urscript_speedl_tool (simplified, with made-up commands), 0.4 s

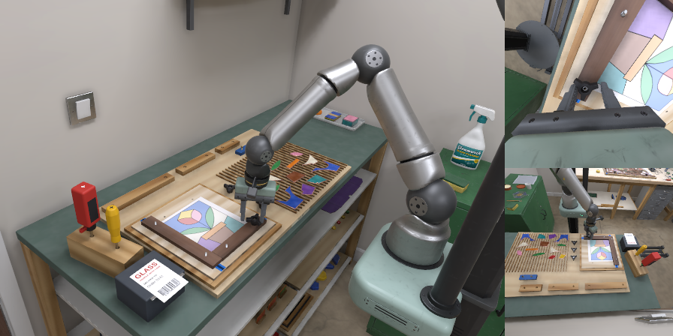R 58 691 881, 0 100 0, -100 0 7, 45. Base. Camera 762, 4 51 86, 100 -8 0

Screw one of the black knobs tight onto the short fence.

speedl(in_tool([0.006, -0.002, 0.002, 0.00, 0.00, -0.41]), a=5)
rq_move(244)
set_base([0.000, 0.000, 0.000])
